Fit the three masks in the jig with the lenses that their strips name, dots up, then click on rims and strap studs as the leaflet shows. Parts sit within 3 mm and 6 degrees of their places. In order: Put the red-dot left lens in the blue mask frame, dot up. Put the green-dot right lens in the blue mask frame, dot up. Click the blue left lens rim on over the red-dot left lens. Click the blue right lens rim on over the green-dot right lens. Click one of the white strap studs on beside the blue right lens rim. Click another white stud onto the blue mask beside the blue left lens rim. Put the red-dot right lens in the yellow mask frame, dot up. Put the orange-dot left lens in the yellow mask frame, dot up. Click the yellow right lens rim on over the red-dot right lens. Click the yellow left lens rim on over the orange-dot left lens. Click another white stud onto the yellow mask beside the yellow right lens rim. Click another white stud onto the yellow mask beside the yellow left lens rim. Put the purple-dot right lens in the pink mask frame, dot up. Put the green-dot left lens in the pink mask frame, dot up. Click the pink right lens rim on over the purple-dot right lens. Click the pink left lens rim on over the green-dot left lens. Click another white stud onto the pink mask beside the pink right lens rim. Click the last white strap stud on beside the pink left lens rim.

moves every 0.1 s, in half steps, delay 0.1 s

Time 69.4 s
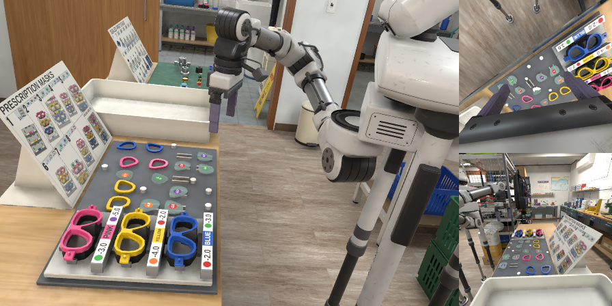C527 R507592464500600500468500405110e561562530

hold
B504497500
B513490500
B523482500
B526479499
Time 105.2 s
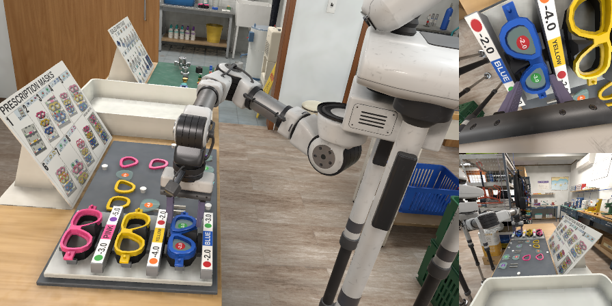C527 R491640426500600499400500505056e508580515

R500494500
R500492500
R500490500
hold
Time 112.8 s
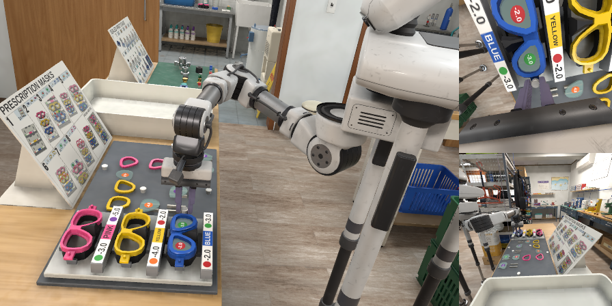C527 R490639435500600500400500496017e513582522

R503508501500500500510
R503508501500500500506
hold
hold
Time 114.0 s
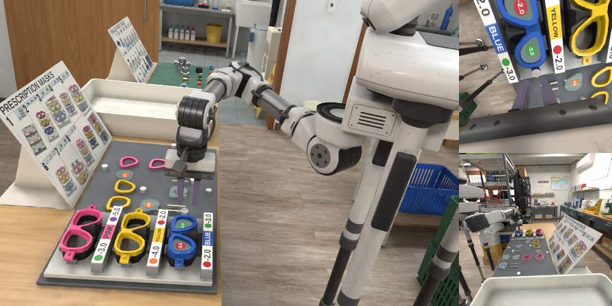C527 R492634441500600500400500496023e517580525

R538520620
R538536622
R538544616
R531548595500498500500
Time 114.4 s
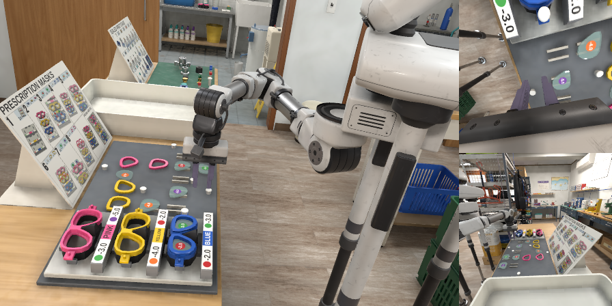C527 R499638465500600499400500496026e539587542

R521546567
R510534535
R504518511
hold
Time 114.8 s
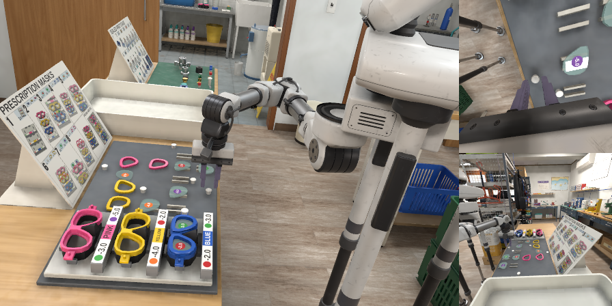C527 R503646476500600499400500495026e556595549

R500502500
hold
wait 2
R499510498
R499518498502500499500
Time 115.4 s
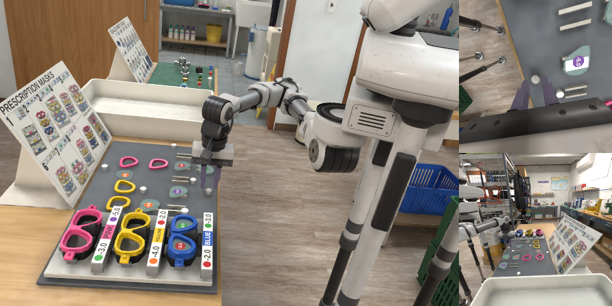C527 R503647476500600499400500495026e556595549

R500520500
R500512500500500500483
R500506500
hold
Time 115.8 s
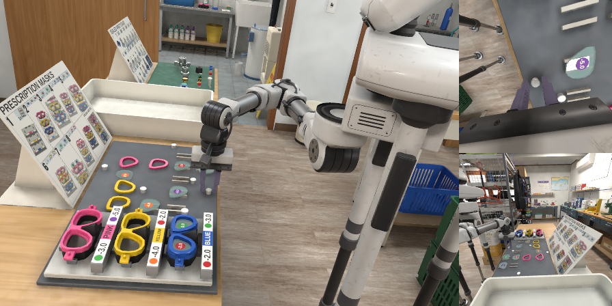C527 R503650476500600500400500495017e556596549

hold
R500496500
R499476496
R497456484
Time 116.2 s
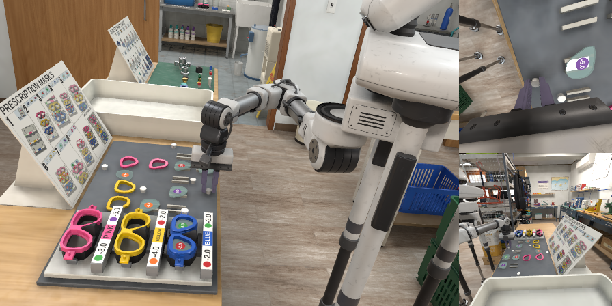C527 R503649476500600500400500495017e555596549

R494444451
R488446417
R483452391
R482458381
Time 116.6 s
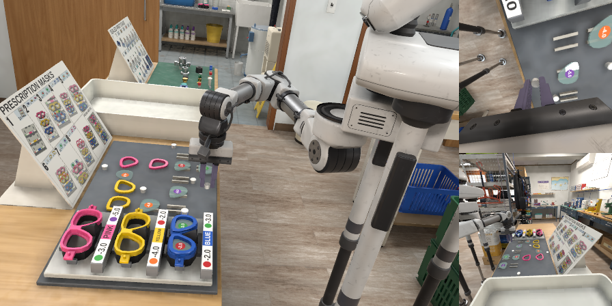C527 R501639465500600500400500495017e546589546

R483468379
R484476376
R484488374
R481494373
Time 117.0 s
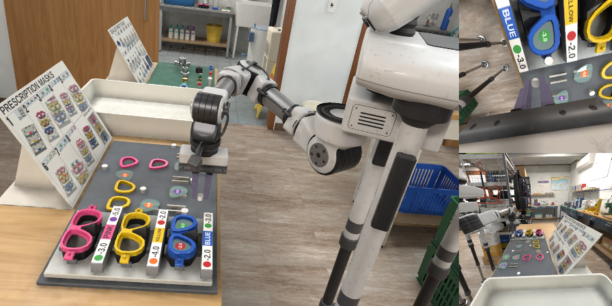C527 R498633440501600500400501495017e522580530

R482500375
R482500375e423492387
R482502377
R484504381
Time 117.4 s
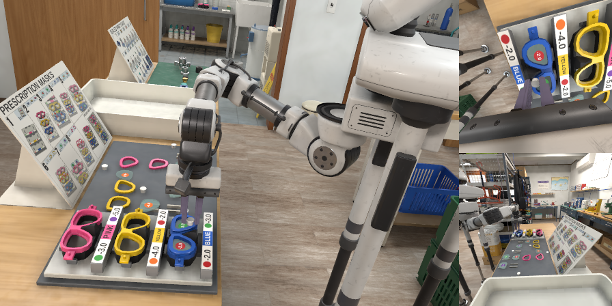C527 R494633412501600501400501495017e501575501

R487510401
R490516429
R494518464
R495514487
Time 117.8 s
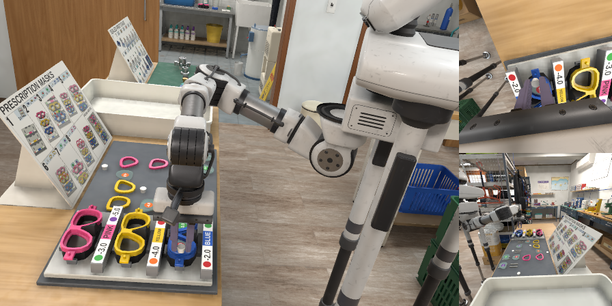C527 R492635397500600500400500495017e495575487

R497508499
hold
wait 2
R500504500
R500510500
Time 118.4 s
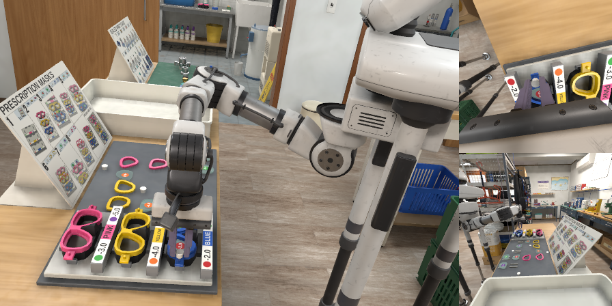C527 R492636396500600500400500495017e495576486

R500516500
R500518500
R500520500
R501522502
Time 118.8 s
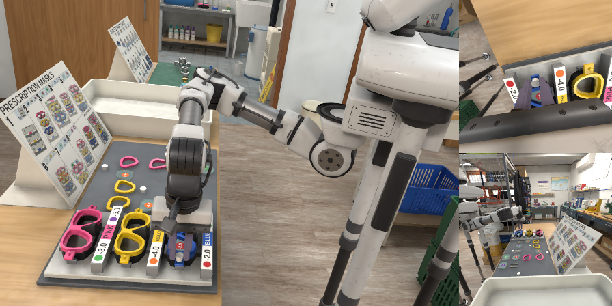C527 R492639396500600500400500495017e494577486

R499520504
hold
R499508503501500497500
R500496500
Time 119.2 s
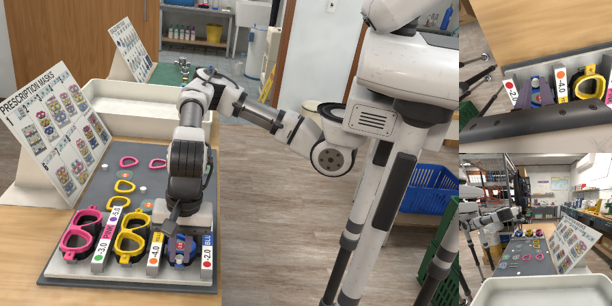C527 R492640396500600499400500495017e494578486

R500494500
hold
R500496500
R500496500
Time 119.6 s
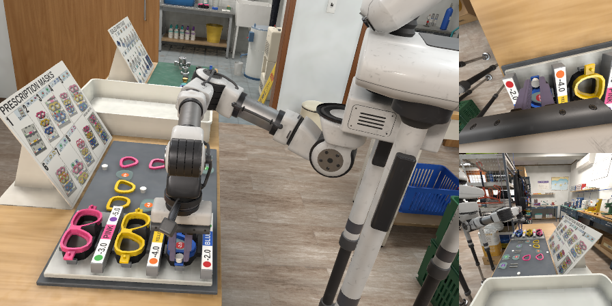C527 R492639396501600500400501495017e494578486

hold
hold
hold
R498504501
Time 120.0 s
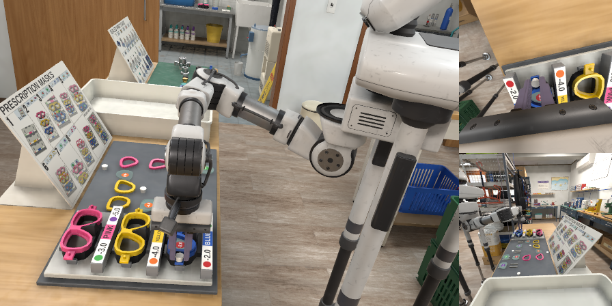C527 R492638396501600500400501495017e494578486

R498508501500500500510
R498508501500500500506
hold
hold
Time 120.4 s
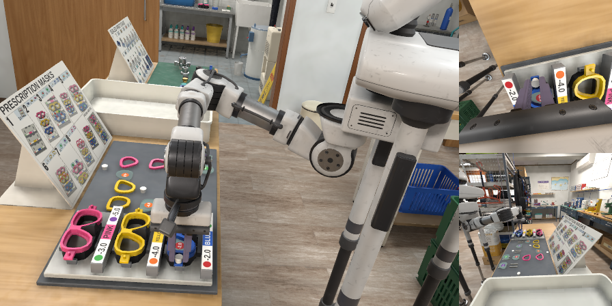C527 R492639396501600500400501495017e494578486

hold
hold
R500496500
R501482502
R500466511
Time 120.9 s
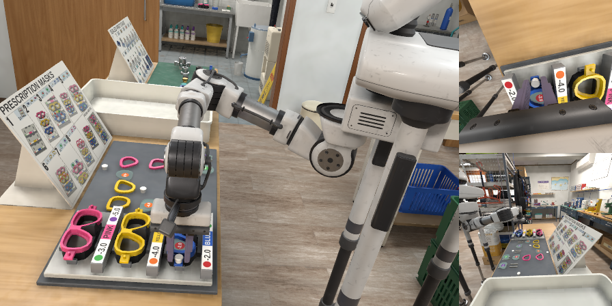C527 R492639396501600500400501495023e494578486

R496464548
R490472588500502500516
R486484619
R486494630500502500533
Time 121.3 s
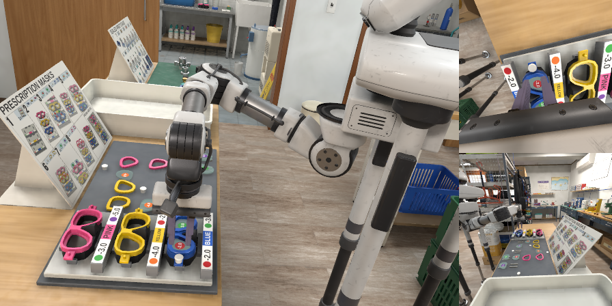C527 R491633405500600499400500495023e498575495

R487500634502504499500
R488500636502504499500
R488502636502504499500
R488504636500506500500e588528594
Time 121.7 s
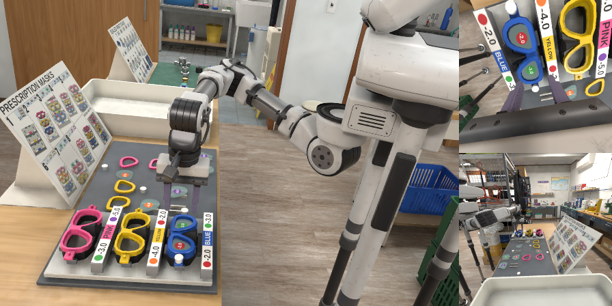C527 R488632431500600500400500497056e512577519

R487510634502506499500
R487516634502506499500
R487520634502504499500
R487520634502504499500
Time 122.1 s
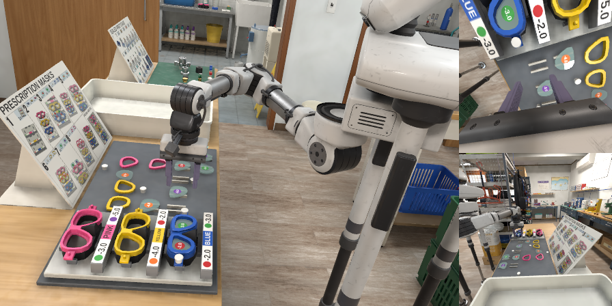C527 R485634458501600499400501501056e530583536

R487522634502504499500
R487522632500504500500
R489524631500504500500
R489524627
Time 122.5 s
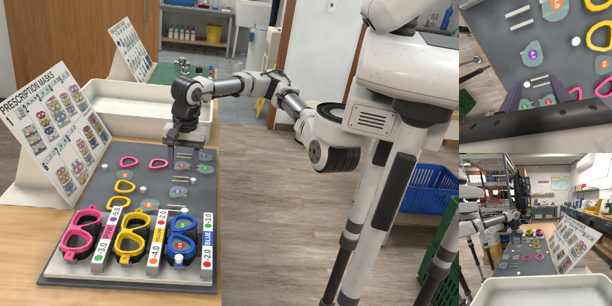C527 R482638485501600499400501504056e548589546

R491528603
R494532574
R494528538502500499500
R496518514
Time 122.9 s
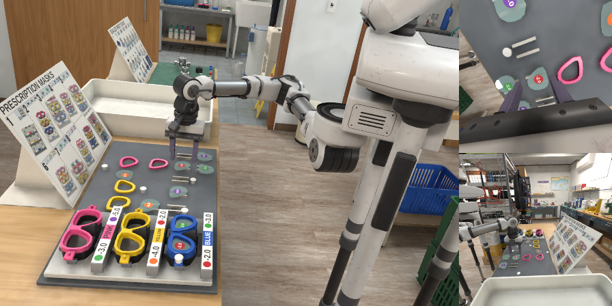C527 R480644506501600499400501505056e559593550

hold
hold
hold
R500510500
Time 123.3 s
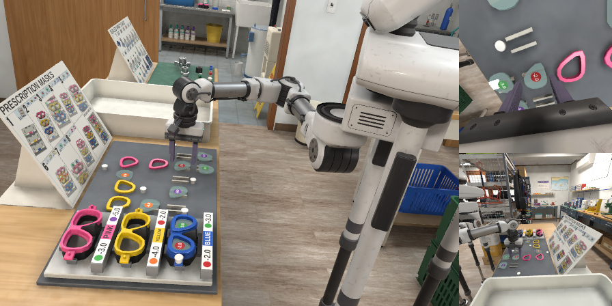C527 R480646508501600500400501505056e559594550

R501518497
R501518497
R500512500500502500488
hold
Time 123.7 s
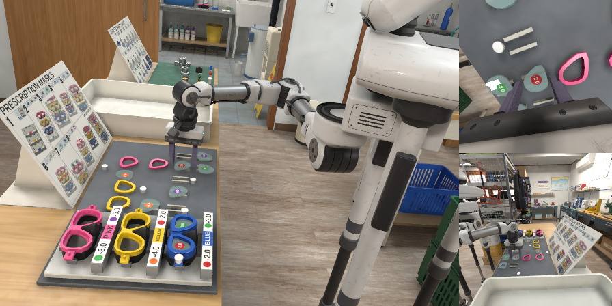C527 R480649508501600500400501505056e559596550

hold
R500500500
R499496498
R499476492501500502495
R495456480
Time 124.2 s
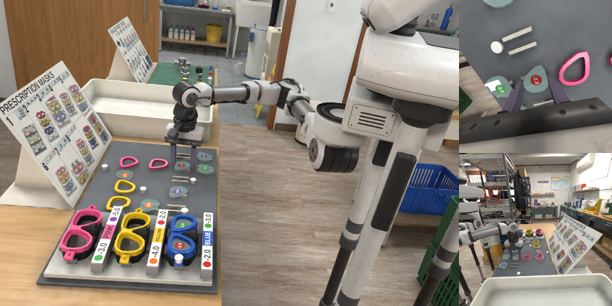C527 R480650508501600500400501506048e559596550

R489452444e460482489
R480460407e431482479
R476470381
R474476376
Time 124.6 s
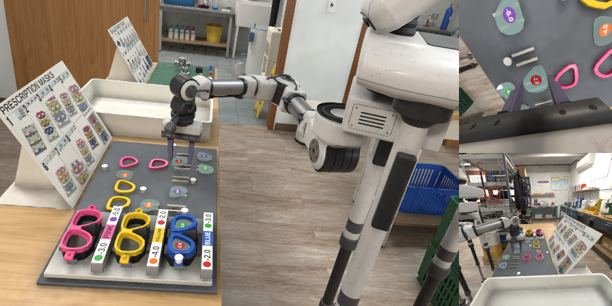C527 R478641498500600500400500506048e552592548

R474478371
R474478371
R474478371498498501500
R475480373
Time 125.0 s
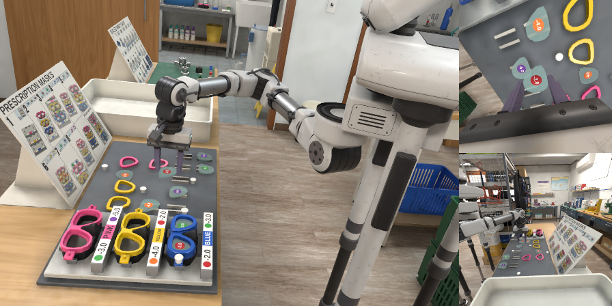C527 R473636472500600500400500506048e533587539

R473484374
R474488371
R474494371
R476502377
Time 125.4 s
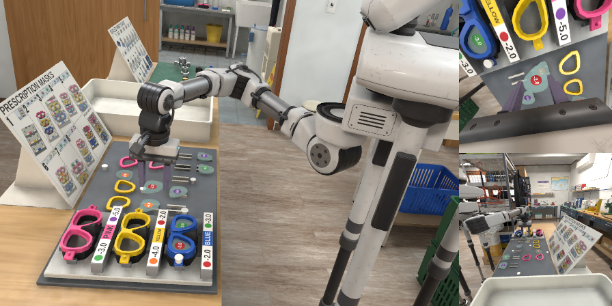C527 R467633443500600500400500505048e510582518

R481516403
R484526431
R493526467
R498516488
